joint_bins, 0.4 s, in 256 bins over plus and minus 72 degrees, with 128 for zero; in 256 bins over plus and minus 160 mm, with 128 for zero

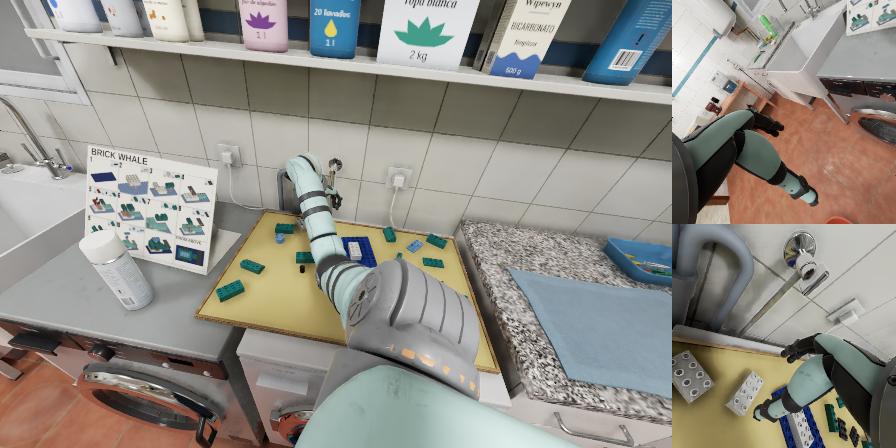R joints 30 36 46 79 20 -133 104, 344 -695 963, 0 0 -100, -41 -91 0, 72, tips 13 -3 104, 20 82 106, 5 82 105. L joints 76 55 -53 107 90 -105 97, 541 148 1095, 0 0 -100, -100 0 0, 81, tips 13 10 103, 18 -89 104, 3 -90 105. Torso joints 290. Base. Head -66 36. Camera 70 -81 1432, 28 -74 -61, -91 -41 7

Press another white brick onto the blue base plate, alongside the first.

122 126 125 124 126 139 129 240 128 127 128 127 130 127 128 130 128 128 128 128 128 128 128 128 255 128 128 128 128 128 128 128 128 128 128 128 128 128 128 128
